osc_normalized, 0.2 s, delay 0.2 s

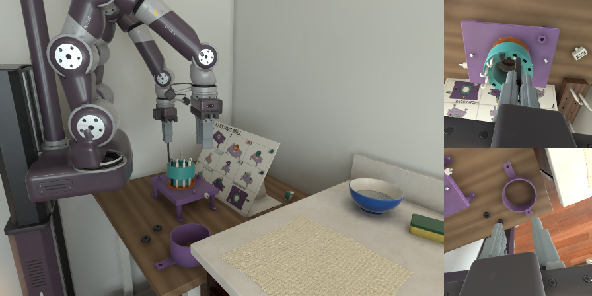R 329 -234 353, 0 0 -100, 1 -100 0, 36. L 294 96 272, 0 1 -100, -13 99 1, 7. Base. Camera 84 -978 599, 35 88 -32, 93 -37 1

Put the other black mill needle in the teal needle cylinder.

[0.000, 0.000, 0.000, 0.000, 0.000, 0.000, 0.23, 0.001, -0.004, -0.005, 0.000, -0.005, -0.011, 1.00, 0.000, 0.000, 0.000]
